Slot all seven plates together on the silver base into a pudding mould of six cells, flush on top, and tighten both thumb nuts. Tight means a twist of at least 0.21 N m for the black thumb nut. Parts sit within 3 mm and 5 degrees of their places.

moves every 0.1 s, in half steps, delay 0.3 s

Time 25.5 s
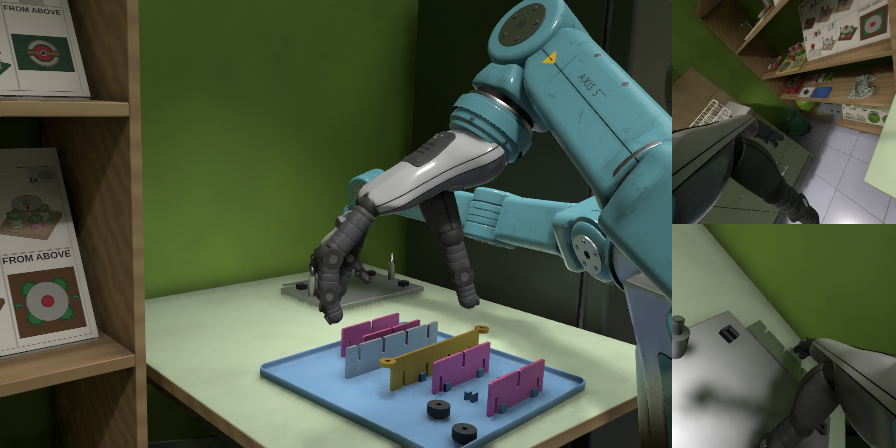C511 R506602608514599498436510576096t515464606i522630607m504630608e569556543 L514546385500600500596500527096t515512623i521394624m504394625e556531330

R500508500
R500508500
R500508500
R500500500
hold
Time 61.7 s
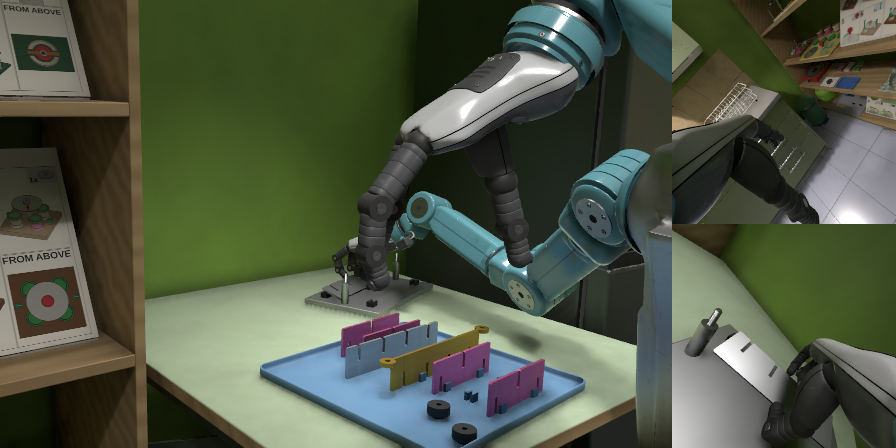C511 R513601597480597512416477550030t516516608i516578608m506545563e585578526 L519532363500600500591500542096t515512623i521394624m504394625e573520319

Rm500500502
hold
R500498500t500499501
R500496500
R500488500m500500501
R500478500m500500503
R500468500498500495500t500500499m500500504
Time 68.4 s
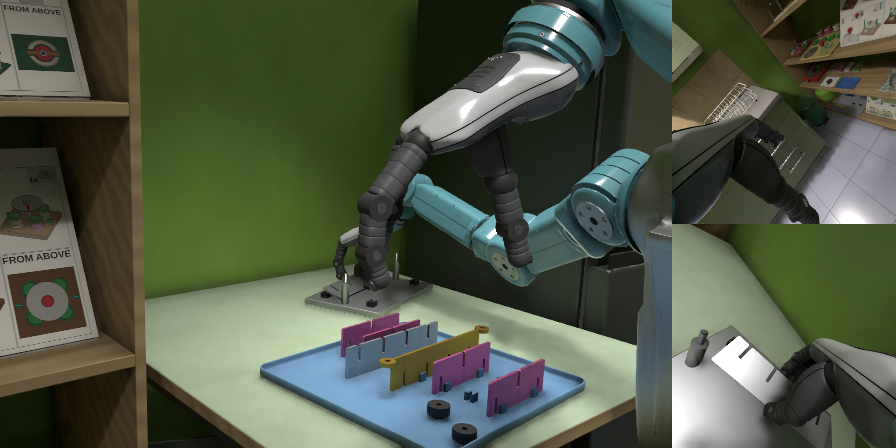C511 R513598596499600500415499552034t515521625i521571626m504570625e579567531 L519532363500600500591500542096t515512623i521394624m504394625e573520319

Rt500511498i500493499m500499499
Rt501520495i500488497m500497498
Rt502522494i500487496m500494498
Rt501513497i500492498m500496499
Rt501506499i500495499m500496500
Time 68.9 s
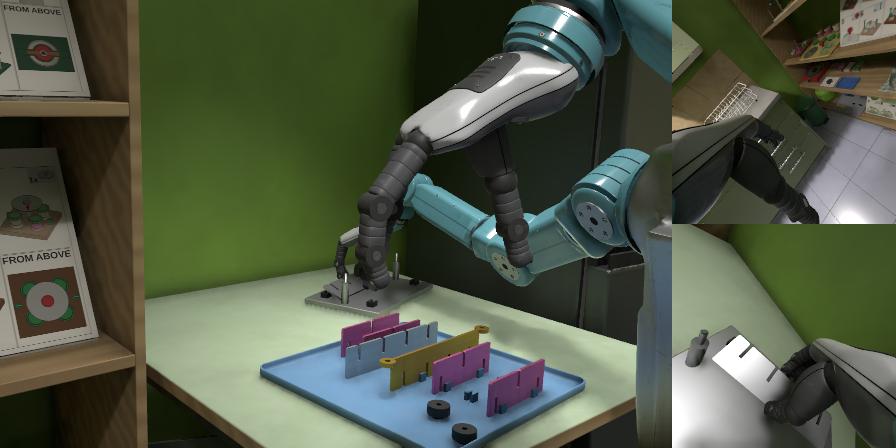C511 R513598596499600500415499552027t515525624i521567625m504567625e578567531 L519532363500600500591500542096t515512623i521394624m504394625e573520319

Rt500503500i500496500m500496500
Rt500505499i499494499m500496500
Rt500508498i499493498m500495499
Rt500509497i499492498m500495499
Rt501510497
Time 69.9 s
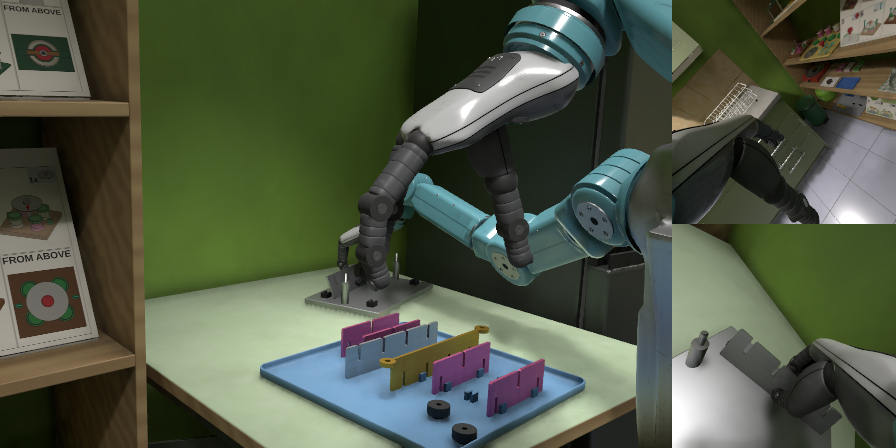C511 R513598596499600500415499552000t516541621i520555624m504557624e579567531 L519532363500600500591500542096t515512623i521394624m504394625e573520319

R500504500
hold
hold
hold
hold
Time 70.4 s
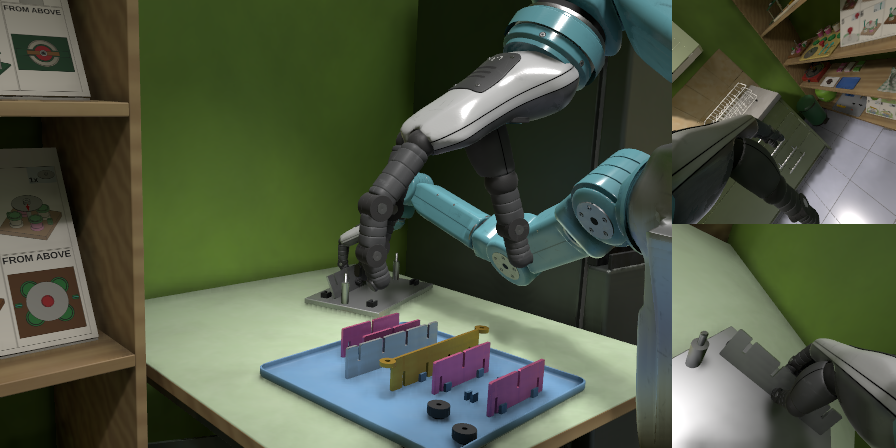C511 R513598596499600500415499552000t516541622i521555624m504556624e579567531 L519532363500600500591500542096t515512623i521394624m504394625e573520319

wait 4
R500500500t501511496i499492497
R500494500t500510496
R498486501503500501500i499493497m501496498
R498480501505500507500m501496499
R498482501508502514500
R495490504511502519500t500510497i500493498
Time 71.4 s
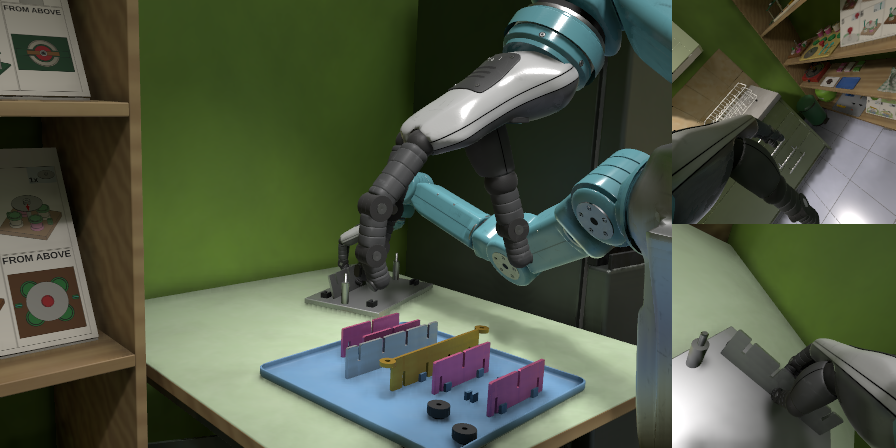C511 R513598596499600500415499552000t516541622i521555624m504555624e579566531 L519532363500600500591500542096t515512623i521394624m504394625e573520319

R493494505512502523500
R493496505513504525500
R496498502509504520500t500511496i500492497m500496498
R498500501506502513500
R498500501503500507500
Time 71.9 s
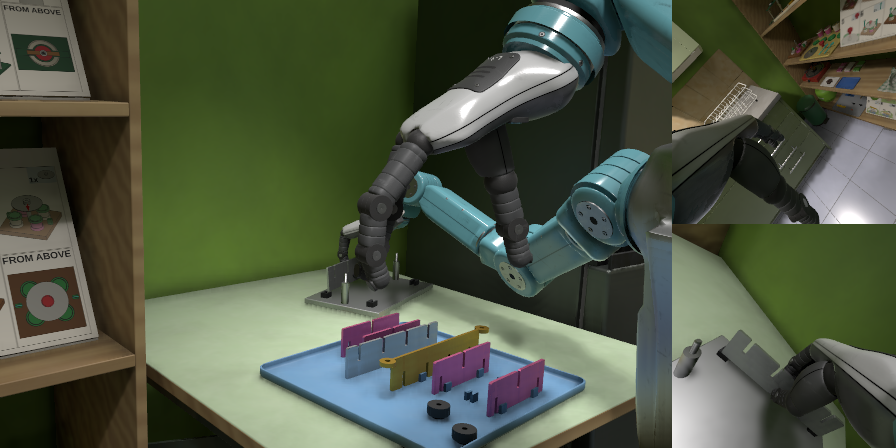C511 R512594597489599507416487552000t516540622i521555624m504555625e582572529 L519532363500600500591500542096t515512623i521394624m504394625e573520319

hold
hold
hold
R498500501498500496500
R498500501497498493500
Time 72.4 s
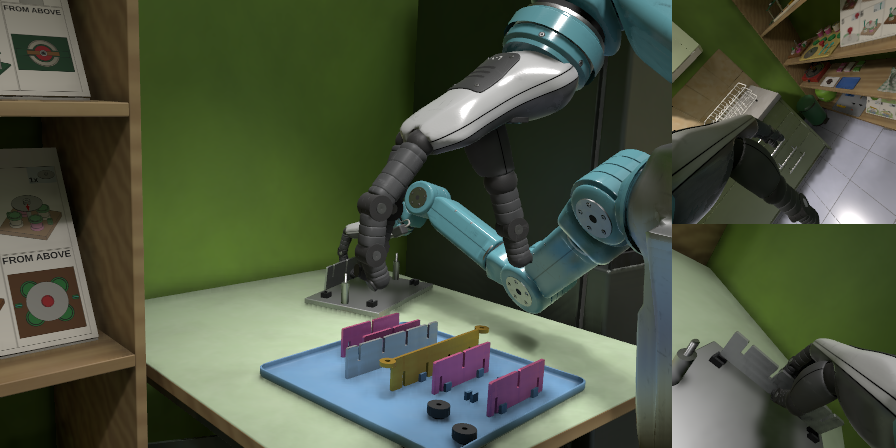C511 R510594598476596514420472553000t516540623i522554624m504555625e584577526 L519532363500600500591500542096t515512623i521394624m504394625e573520319

R498500501494498492500
R499500503493500490500
R497502503
R498506501498500496500
R500508500
R500508500
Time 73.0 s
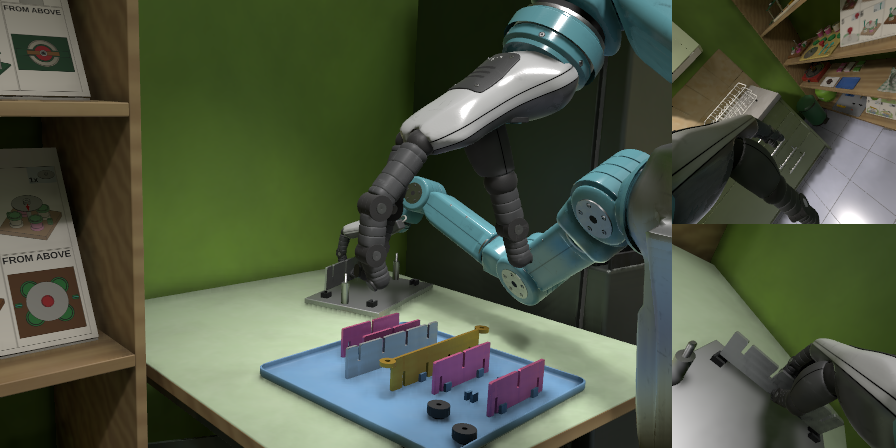C511 R510594598480597510418478553000t516540623i522554624m504555625e582573528 L519532363500600500591500542096t515512623i521394624m504394625e573520319

R500510500t501512496
R500510500
R500508500
R500508500
R500506500
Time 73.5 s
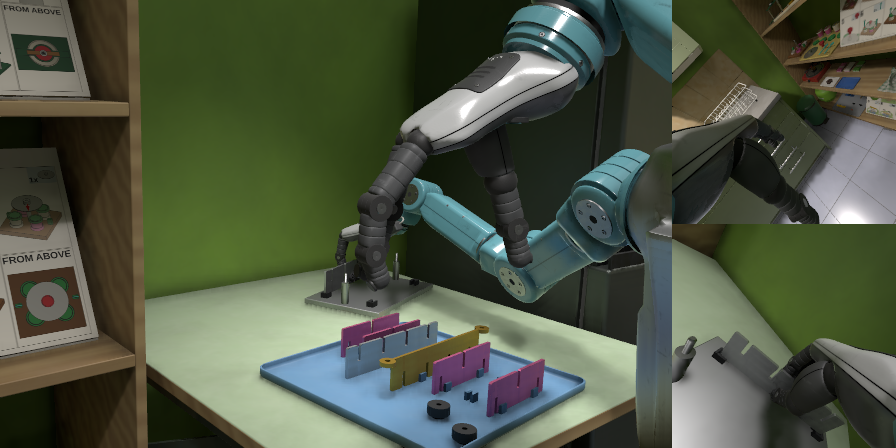C511 R510596598483598509418481553000t516540623i522554624m504555625e581573528 L519532363500600500591500542096t515512623i521394624m504394625e573520319

R500504500
hold
hold
R500500500
hold
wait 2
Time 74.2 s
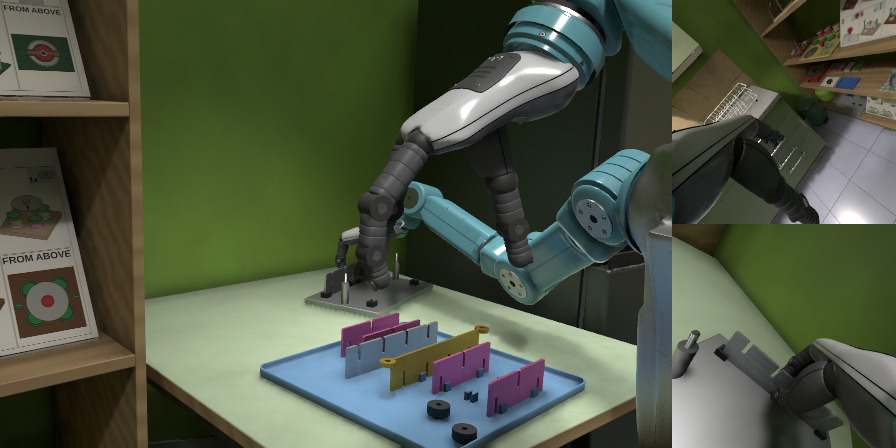C511 R510598598483598509418480553000t516540623i522554624m504555625e582573528 L519532363500600500591500542096t515512623i521394624m504394625e573520319

Rt501508497i499496498m500498499
Rt500501500i500499500m500499500
Rt500499500i500501500m500501500
Rt500498500i500501500m500501500
Rt500498500i500502500m500502500
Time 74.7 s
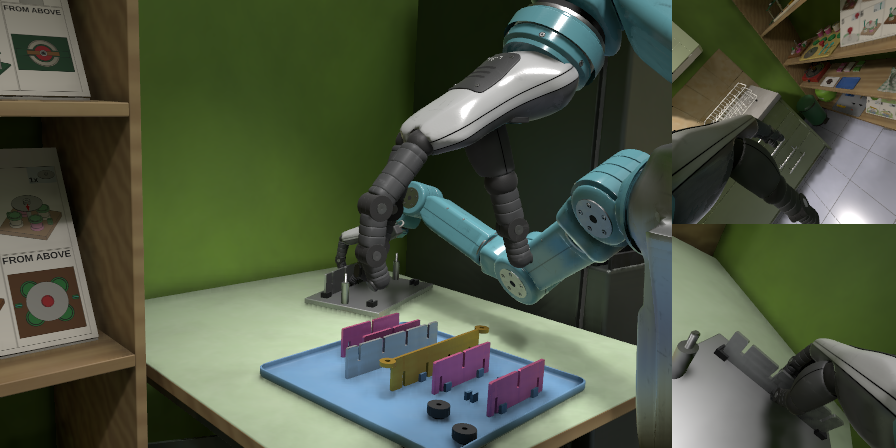C511 R510598598483598509418481553000t516540623i521554624m504555625e582573528 L519532363500600500591500542096t515512623i521394624m504394625e573520319

Rt500498500i500503500m500503500
Rt500498500
Rt500498500m500503500
R500496500t500497500i500502500
R500484500t500497501i500502501
R500462500i500502501m500501500
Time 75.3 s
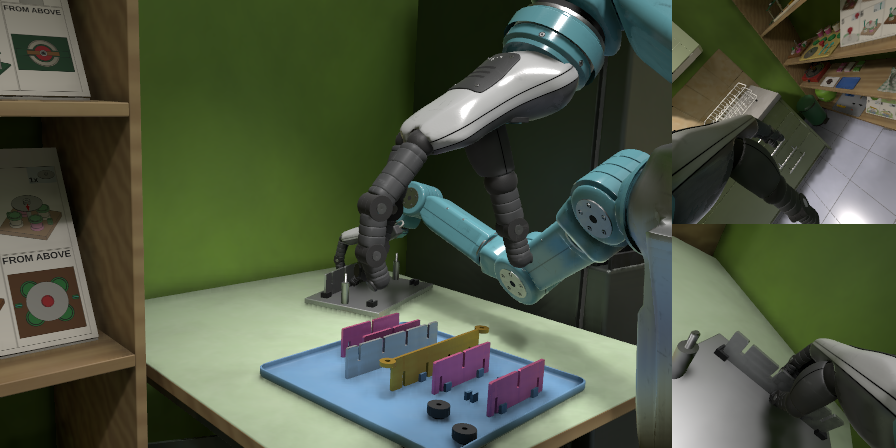C511 R510598598483598509418481553007t516537623i521558624m504559625e582573528 L519532363500600500591500542096t515512623i521394624m504394625e573520319

R499436498500496500500
R501424487500490500500t500499500
R502436469502476499500
R503460451504462498500
R504482433504448500500
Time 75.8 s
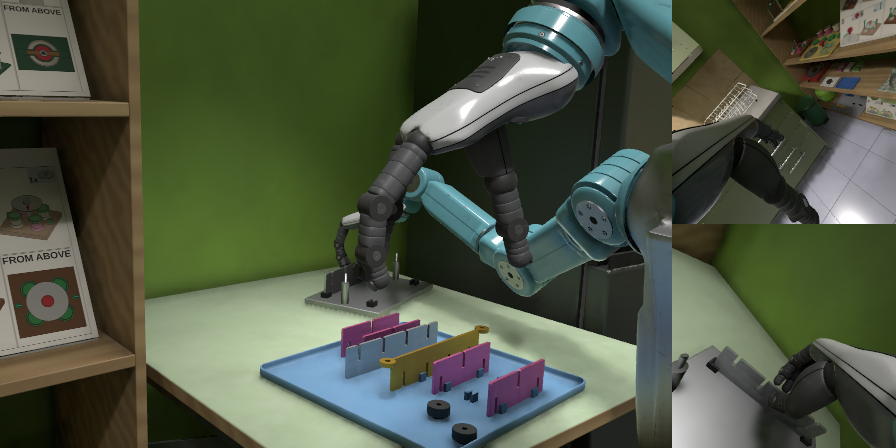C511 R510590598483598509417481552013t515533624i522561625m504561625e581571530 L519532363500600500591500542096t515512623i521394624m504394625e573520319

R503496422503440501500
R504502420502436499500
R503502418504434498500
R503502418503434501500
R503500418502436504500
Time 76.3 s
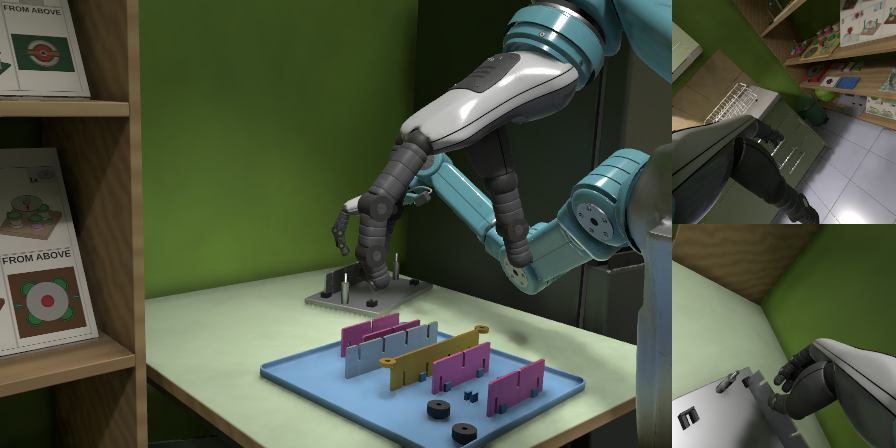C511 R510580581480598505403479512014t515532624i521561625m504561625e584570530 L519532363500600500591500542096t515512623i521394624m504394625e573520319

R504500420502436504500
R504502420503436503500
R503502418503436501500e501488506
R503500418501436502500e506478513
R504500420502436504500e509470516
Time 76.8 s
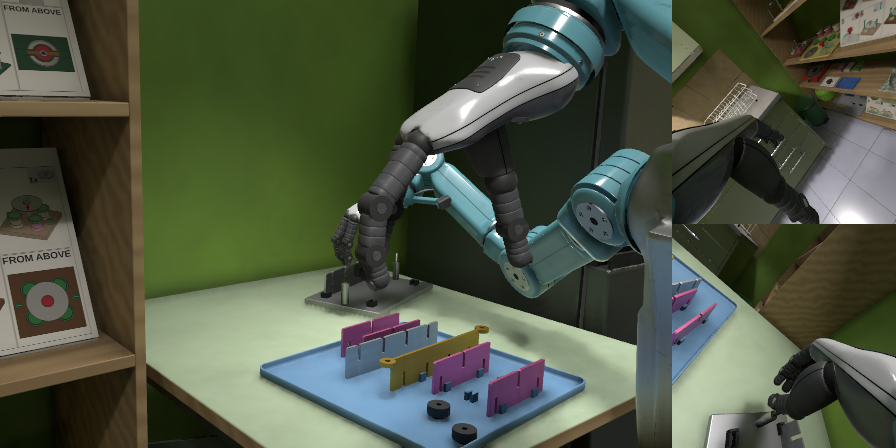C511 R511580559478597497413479455014t515532624i521561625m504561625e584571530 L519532363500600500591500542096t515512623i521394624m504394625e573520319

R502500419500434504500e502468514
R502500419500436504500e497466514
R502502419500436504500e490466513
R503502418498436505500e483466512
R503502418497436503500e468472507
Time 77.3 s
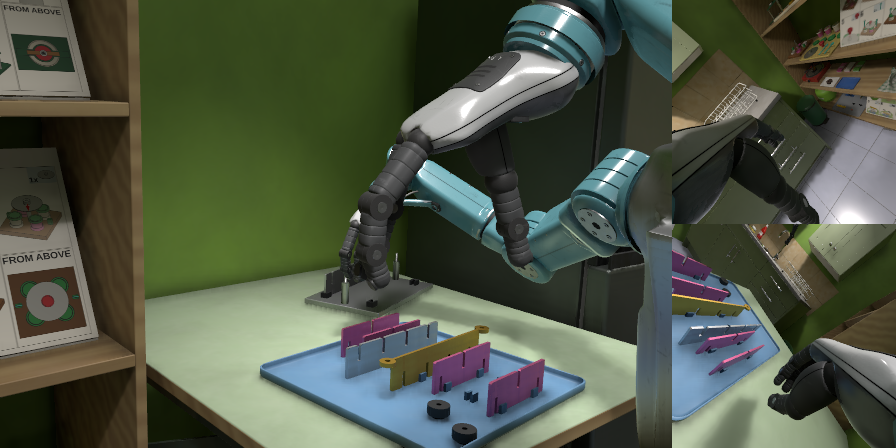C511 R512580537480597487455479413014t515532624i521561625m504561625e585566532 L519532363500600500591500542096t515512623i521394624m504394625e573520319

R502500419497436503500e460478502
R500500419498436505500e456480499
R502500419498436505500e454476498
R502500420495438504500
R501500421495438504500
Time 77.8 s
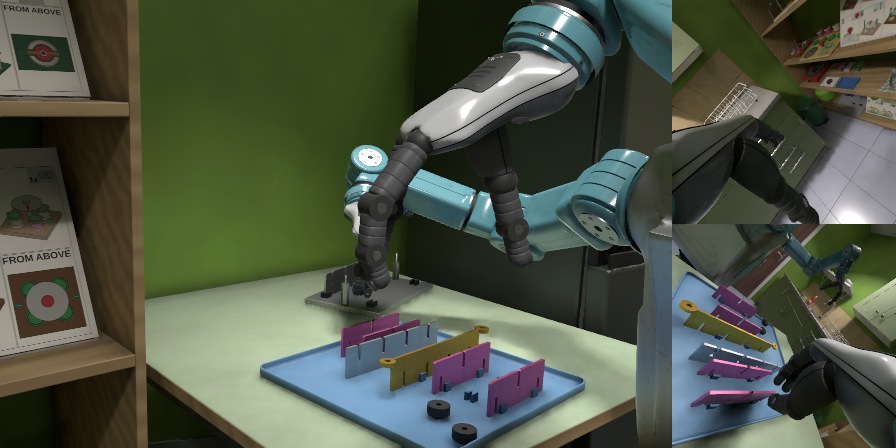C511 R513580517486596477506478403014t515532624i521561625m504561625e579558535 L519532363500600500591500542096t515512623i521394624m504394625e573520319

R501506428497444503500
R501518443497456503500
R501526462498470501500
R501526482498486501500
R499520494
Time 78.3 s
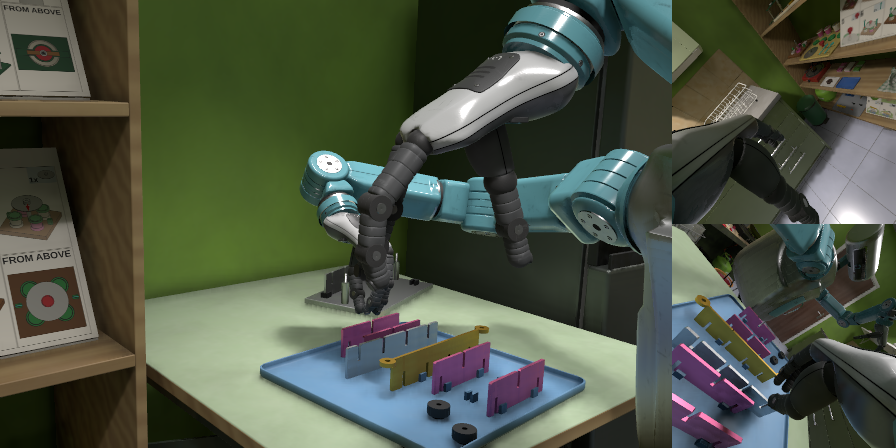C511 R513581494498595470562478425014t515532624i521561625m504561625e565550534 L519532363500600500591500542096t515512623i521394624m504394625e573520319

hold
R500502500500500500500
hold
hold
R500510500
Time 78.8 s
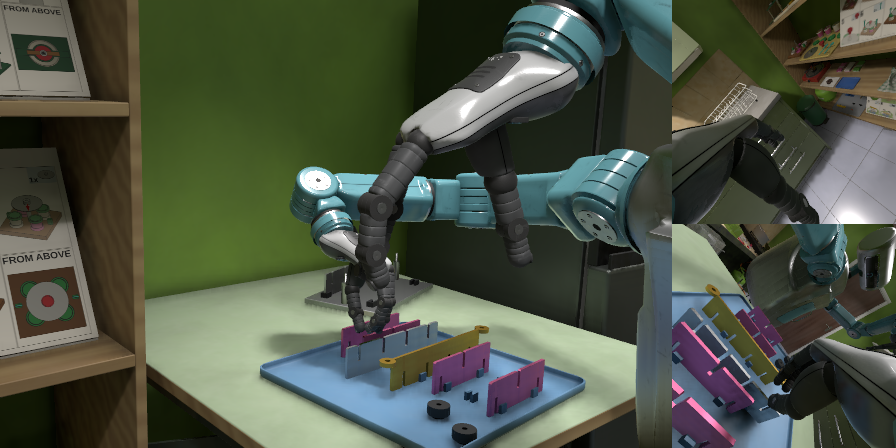C511 R513586490501595469569477431014t515532624i521561625m504561625e561547533 L519532363500600500591500542096t515512623i521394624m504394625e573520319

R500520500
R498530501
R498534501501500502500e498492501
R499532498e498492501
R500524500
R500512500
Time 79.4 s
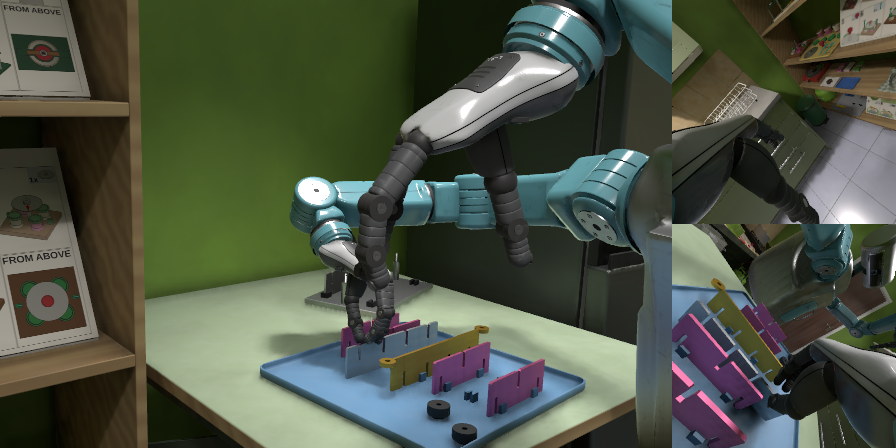C511 R513590490501595469569477431014t515532624i521561625m504561625e561547533 L519532363500600500591500542096t515512623i521394624m504394625e573520319

hold
R500500500
hold
Rt500502500i500497500m500498500
Rt500505500i500495500m500496500
Ri500494500m500496500
Rt500504500i500494500m500496500
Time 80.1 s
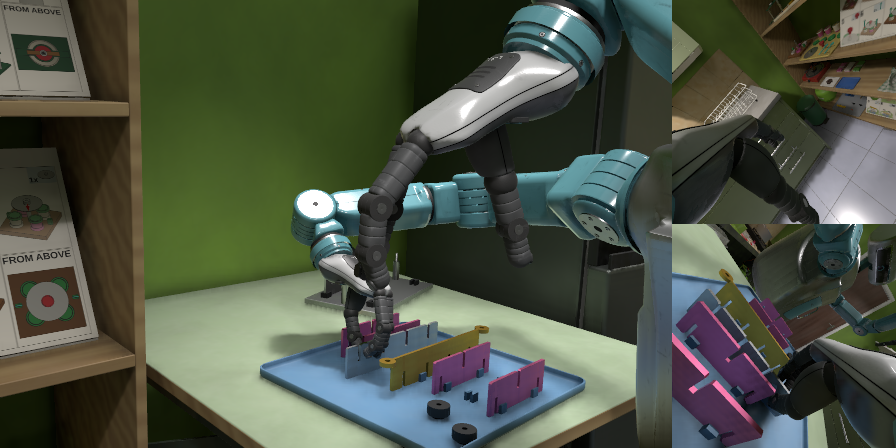C511 R513595490500595469569478431014t515532624i521561625m504561625e561546533 L519532363500600500591500542096t515512623i521394624m504394625e573520319

Rt500504500i500494500m500496500
Rt500504500m500496500
Rt500499500i499499499m500495500
Rt500503499i499495498m500500499
Rt500510497i499492497m500499499
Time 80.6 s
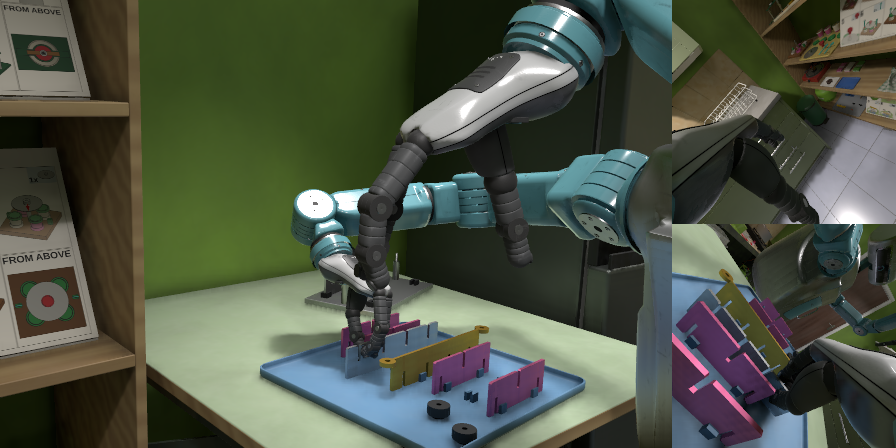C511 R513595490500595469569478431003t516537624i522554626m504556625e561546533 L519532363500600500591500542096t515512623i521394624m504394625e573520319

Rt501517494i499489496m500498498
Rt501517493i499488495m500496498
R500492500t502516494
R500482500
R500468500
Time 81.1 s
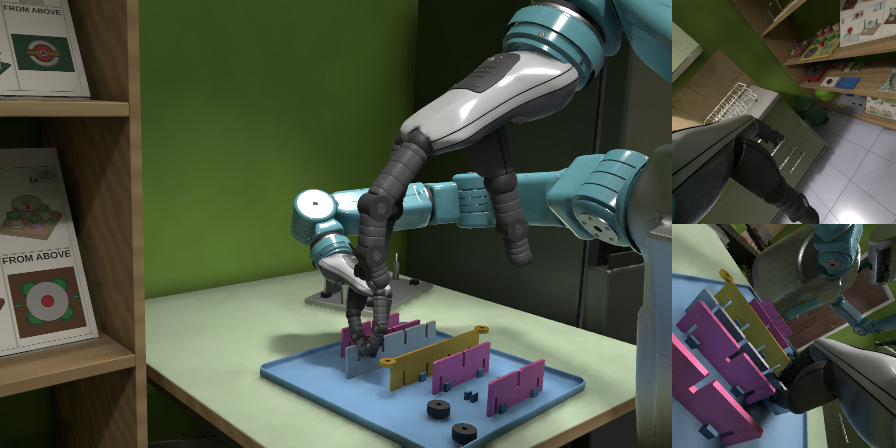C511 R513595490500595469569478431000t515538624i521552626m504554625e561546533 L519532363500600500591500542096t515512623i521394624m504394625e573520319

R500458500
R500450500
R500448500
R500446500
R500448500
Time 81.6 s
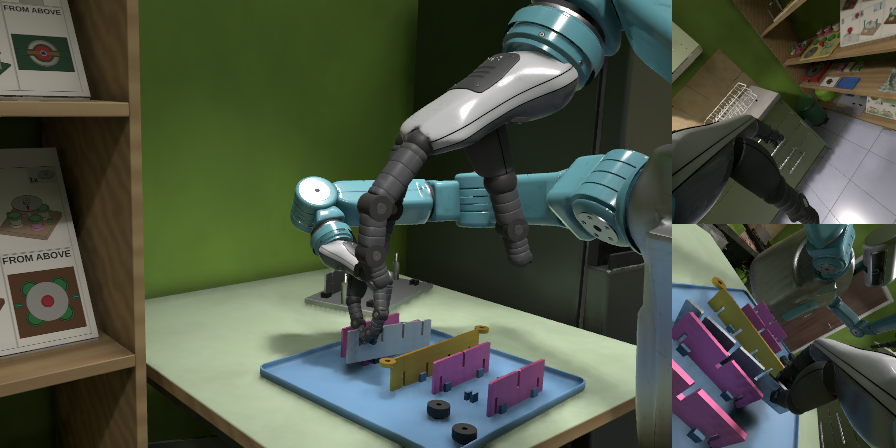C511 R513589490500595469569478431000t515539624i522552626m504554625e561547533 L519532363500600500591500542096t515512623i521394624m504394625e573520319

R500450500
R500452500
R500464500
R499478498
R500490500
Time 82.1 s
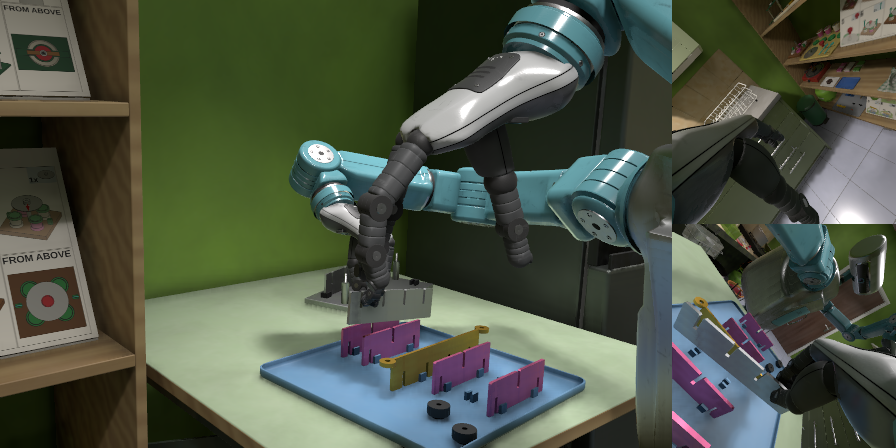C511 R513575490500595469569478431000t515539624i522552626m504554625e560546533 L519532363500600500591500542096t515512623i521394624m504394625e573520319

R500496500
hold
hold
R502500510500508500500
R506500524501518497500
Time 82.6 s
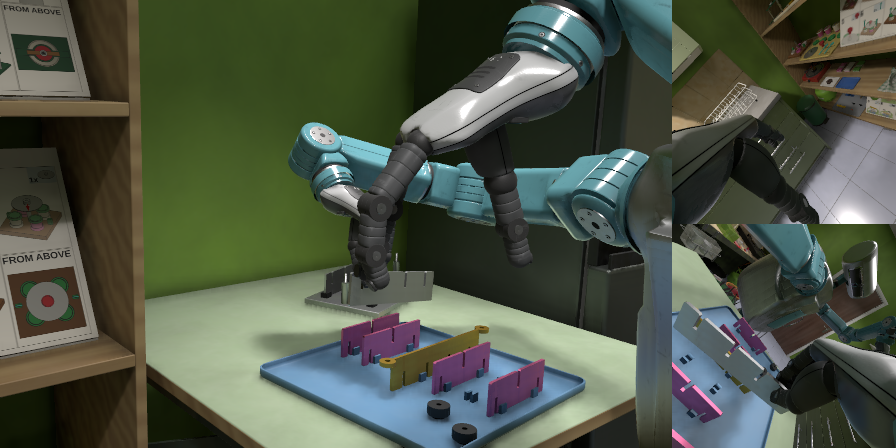C511 R513569490500595469569478431000t515539624i522552626m504554625e559545532 L519532363500600500591500542096t515512623i521394624m504394625e573520319

R512500543501532497500e539532509
R516498556504546498500e555540511
R520500566504552498500e567534512
R520500570503554497500e574516514
R518500571503556497500e578500514
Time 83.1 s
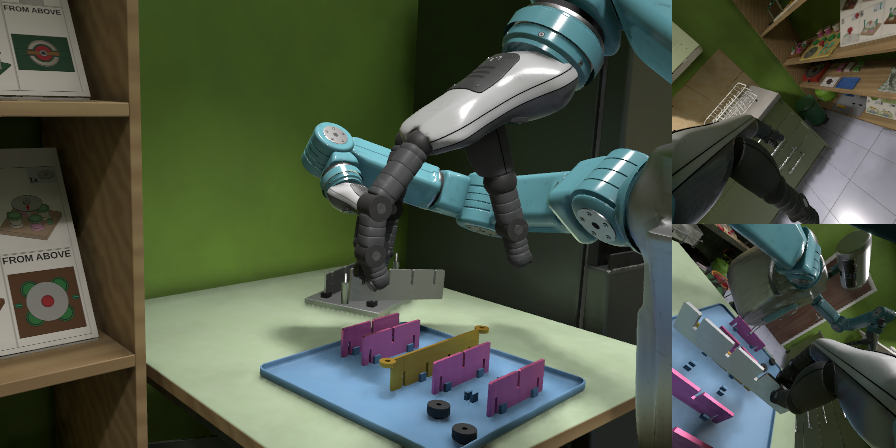C511 R515569497495595470556478420000t515539624i522552626m504554625e564549534 L519532363500600500591500542096t515512623i521394624m504394625e573520319

R518498571503556497500e571504508
R518500571503556497500e562514501
R518500571503556497500e556518498
R518500571503556497500e555514496
R520500570501556497500e552512495
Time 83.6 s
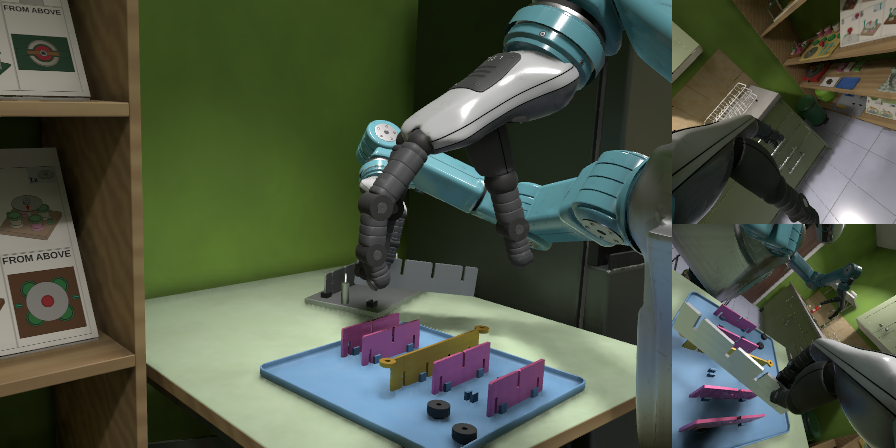C511 R519569514485596477513479403000t515539624i522552626m504554625e583554536 L519532363500600500591500542096t515512623i521394624m504394625e573520319

R518500571501556497500e548508494
R518500571500556496500
R517498569500556496500
R517498569501556497500
R515500570501556497500
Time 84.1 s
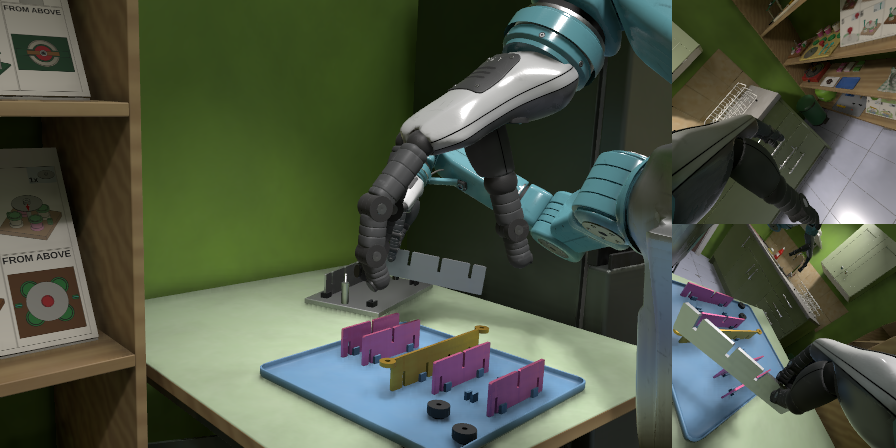C511 R524569535478597489457480412000t515539624i522552626m504554625e597557535 L519532363500600500591500542096t515512623i521394624m504394625e573520319

R515500570498556496500
R515500570498556496500
R518500571499556498500
R518500571499556498500
R515498570499556498500
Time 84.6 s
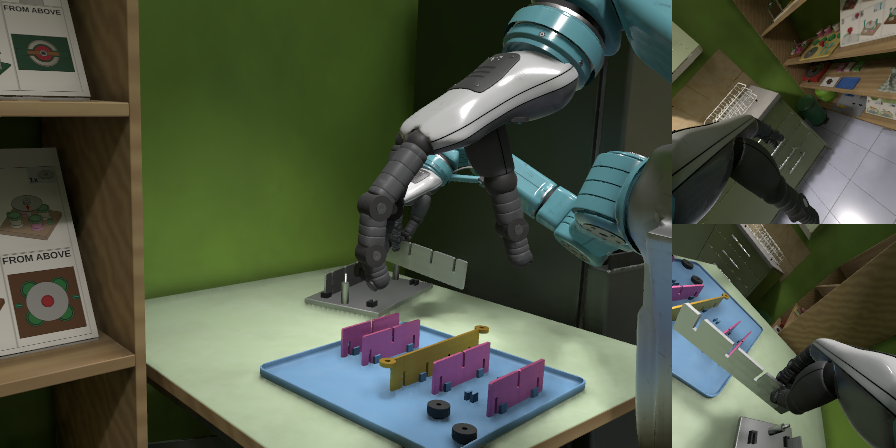C511 R529569555478598500418482446000t515539624i522552626m504554625e606558533 L519532363500600500591500542096t515512623i521394624m504394625e573520319

R515500570498556496500
R515500570499556498500
R516500572497556499500
R516498572497556499500
R515498570497556499500
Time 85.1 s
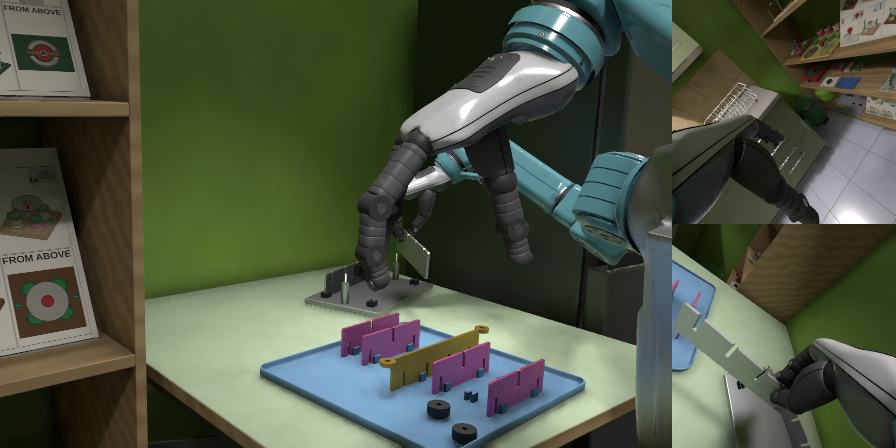C511 R534569574483598508402483494000t515539624i522552626m504554625e612557532 L519532363500600500591500542096t515512623i521394624m504394625e573520319

R514502568498554501500e487504506
R512510558500548500500e479518502 Le500502500
R507522545499536498500e482518499
R503538527499522498500e494516496
R500550511
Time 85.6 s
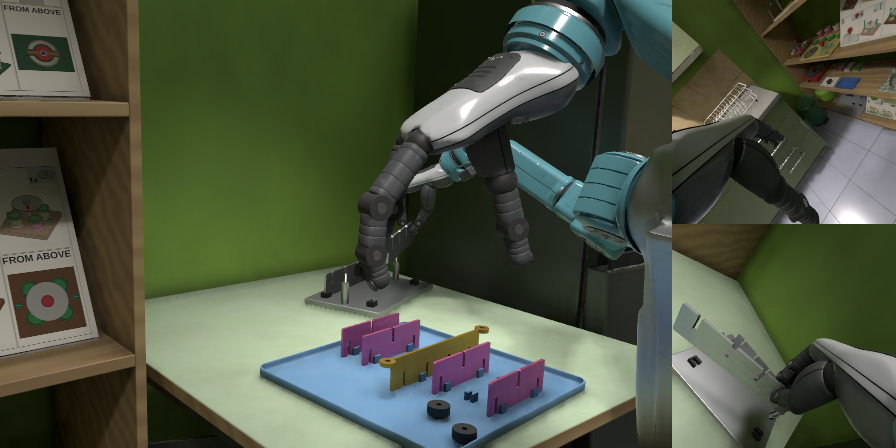C511 R539570593488599513411484544000t515539624i522552626m504554625e613555532 L519532363500600500591500542096t515512623i521394624m504394625e573520319

R501554502500502500500
R500550500
R499538498
R499526498
R500512500
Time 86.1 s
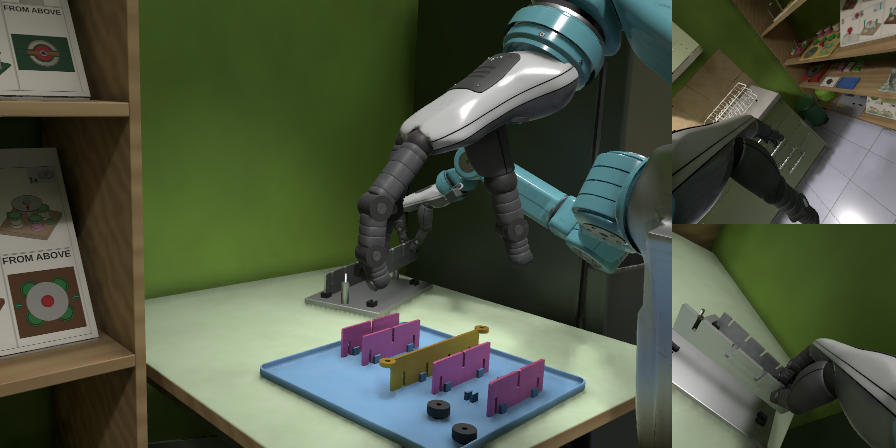C511 R540581598491599514418485556000t515539624i522552626m504554625e611560531 L519532363500600500591500542096t515512623i521394624m504394625e573520319

hold
hold
hold
R500500500
R500504500498500501500
R500508500496502502500
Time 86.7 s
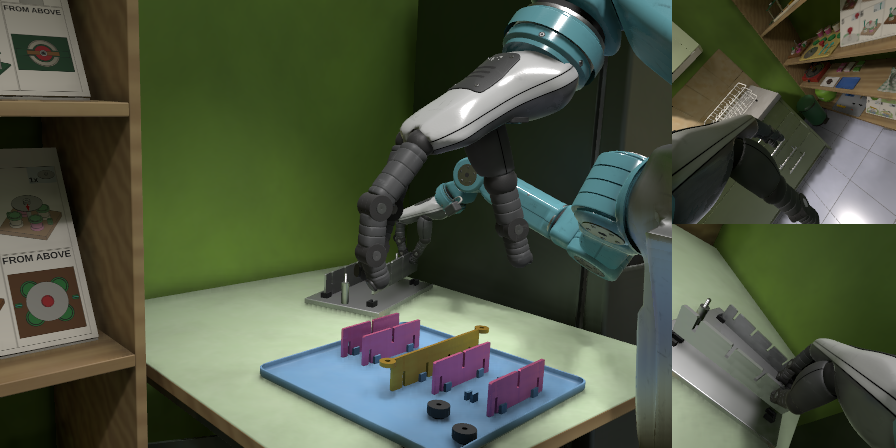C511 R539586598491599514418485556000t515539624i522552626m504554625e611563530 L519532363500600500591500542096t515512623i521394624m504394625e573520319

R500508500
R499508503498500501500
R499508503496500502500
R498508501
R500508500
R500508500498500501500
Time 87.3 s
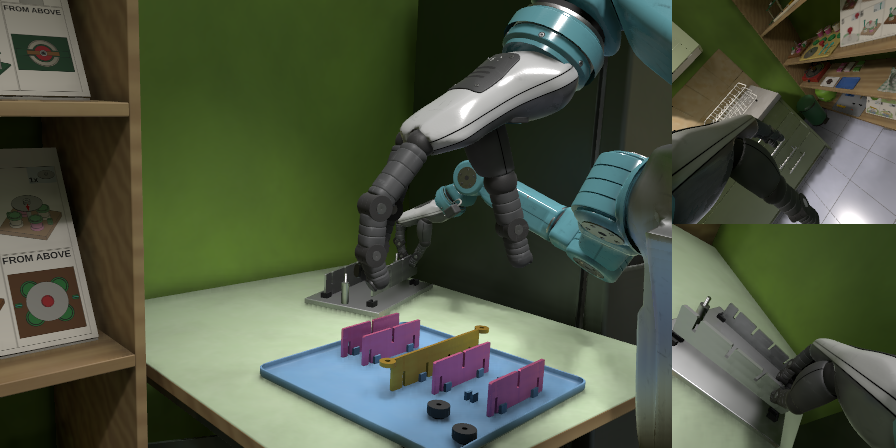C511 R539588598490599512419485556000t515539624i522552626m504554625e611564530 L519532363500600500591500542096t515512623i521394624m504394625e573520319

R500508500
R500508500
R500510500t503516494i498489496
R500510500
R500508500
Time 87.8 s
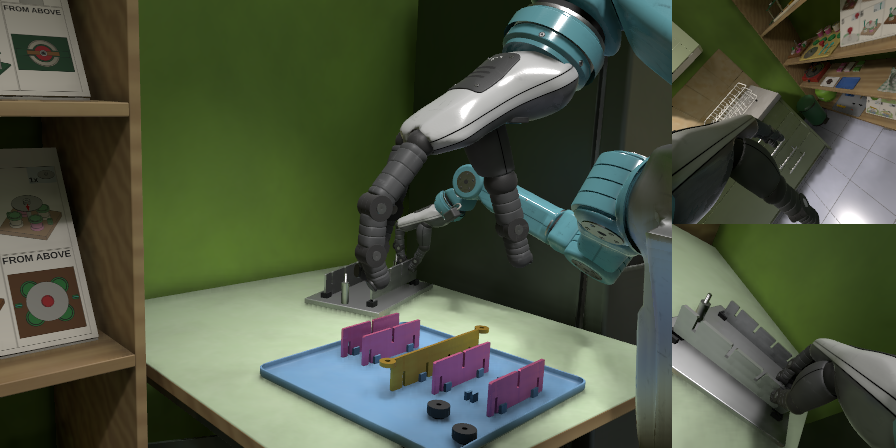C511 R539590598490599510419486557000t515539624i522552626m504554625e610565529 L519532363500600500591500542096t515512623i521394624m504394625e573520319

R502508499
R502510499
R500508500
hold
hold
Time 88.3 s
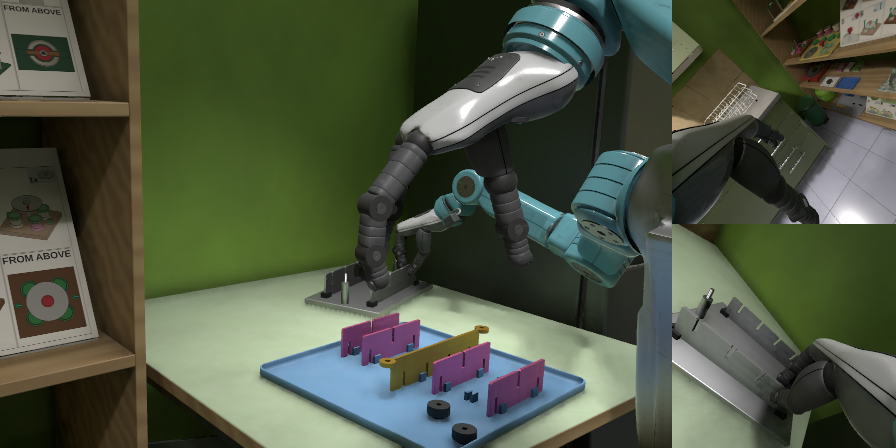C511 R539593598490599510419486557000t515539624i521552626m504554625e610566529 L519532363500600500591500542096t515512623i521394624m504394625e573520319

R500500500
hold
hold
hold
hold
hold
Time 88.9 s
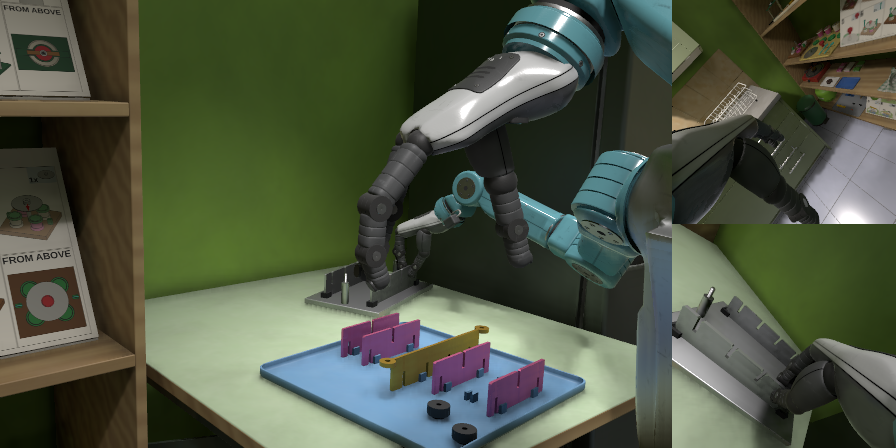C511 R539593598490599510419486557000t515539624i521552626m504554625e610566529 L519532363500600500591500542096t515512623i521394624m504394625e573520319

Rt502510497i500493498m500497499
Rt500502500i500499500m500499500
Rt500499500i500501500m500501500
R500502500t500499500i499502500m500502500
Rt500498500i500503500m500502500
Rt500498499i500507501m500503500
Rt501493499i500513500m500507500
Rt501492499i500516498
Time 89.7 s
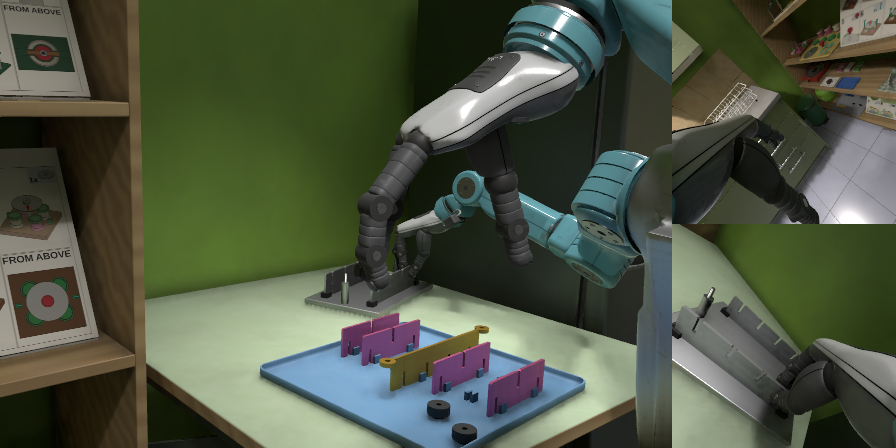C511 R539593598490599510419486557002t514537625i521552626m504555625e610566529 L519532363500600500591500542096t515512623i521394624m504394625e573520319

Rt501496500i501510498
Ri501503499
R500494500
R500480500i500498500
R500462496499498498500
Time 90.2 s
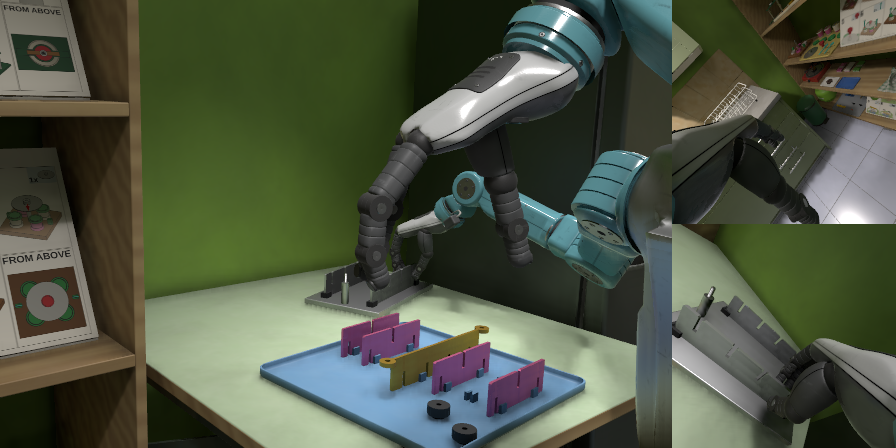C511 R539593598490599510419486557018t515529624i520563625m504562625e610566529 L519532363500600500591500542096t515512623i521394624m504394625e573520319

R502444484497490499500i500499500
R505440465494480501500
R512458438490464502500
R518480416487450501500
R520494402486444502500
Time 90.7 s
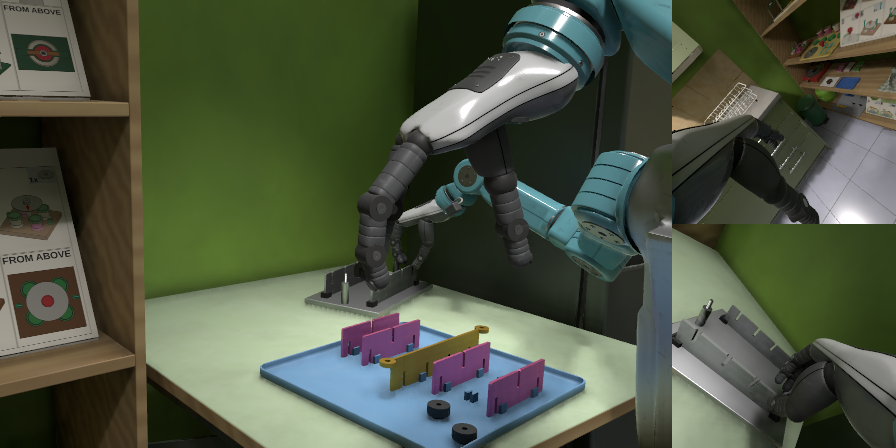C511 R539586597490599509417487554019t516530624i521564625m504563625e611563530 L519532363500600500591500542096t515512623i521394624m504394625e573520319

R520500395483440501500
R521500393483438501500
R519500394482438499500
R517502394483438496500
R515502393482436495500
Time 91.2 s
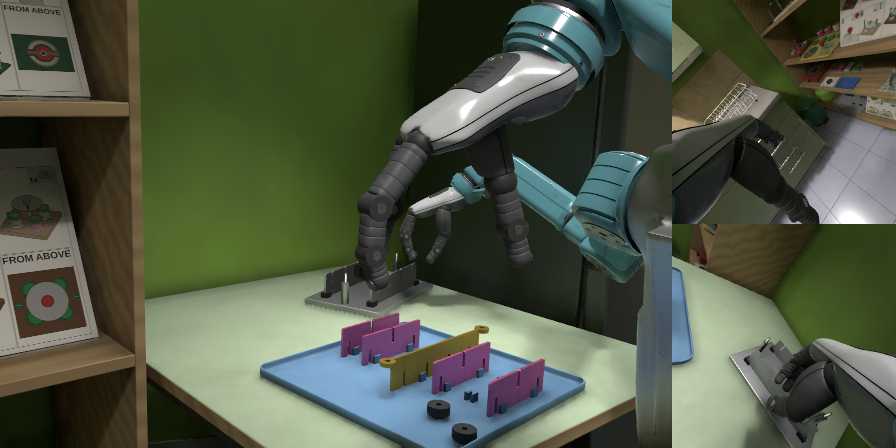C511 R543580574488599493402489515018t516530624i521563625m504563625e616564528 L519532363500600500591500542096t515512623i521394624m504394625e573520319

R515500395483434492500e499486507
R514500396484434489500e498476512
R513500394484436489500e494480511
R513502394486436489500e489472516
R512502397487436486500e483476516
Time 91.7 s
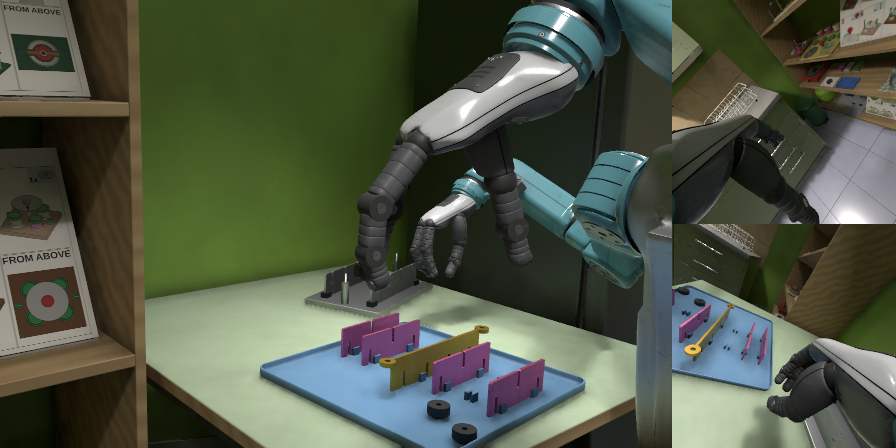C511 R548580548498597477407490466018t516530624i521563625m504563625e617564527 L519532363500600500591500542096t515512623i521394624m504394625e573520319

R511500399489436485500
R510502402491436484500
R510502402494436485500
R510500402495436485500
R507500401497436484500
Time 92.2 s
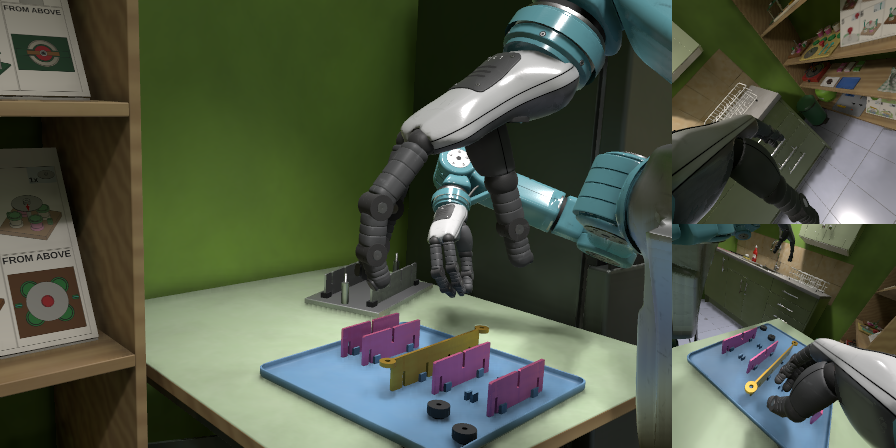C511 R552579517527593474445493417018t516530624i521563625m504563625e613559531 L519532363500600500591500542096t515512623i521394624m504394625e573520319

R508502403499436483500e410474519
R509502405502438484500e393462514
R509502405503438486500e374464502
R509502406505438487500e357456488
R510500408507438486500e344434472
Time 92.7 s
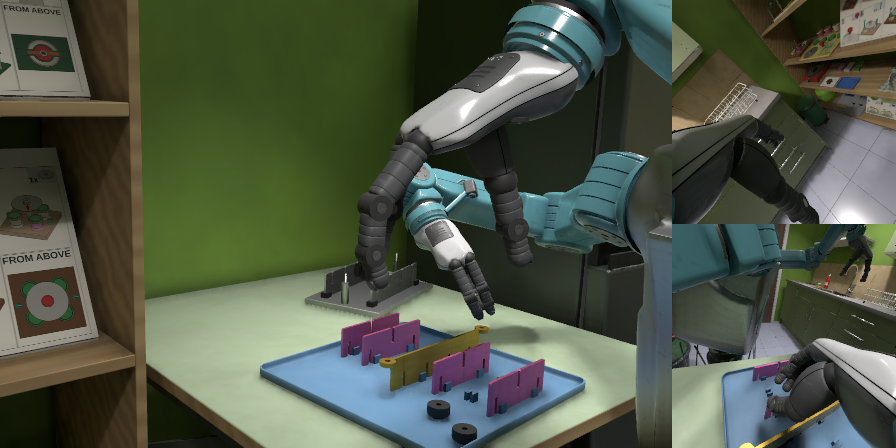C511 R555579495548587493495494400018t516530624i521563625m504563625e594555536 L519532363500600500591500542096t515512623i521394624m504394625e573520319

R512506416505444487500
R510520432504456489500
R509528455502470495500
R505528476501486497500
R501522493500496500500
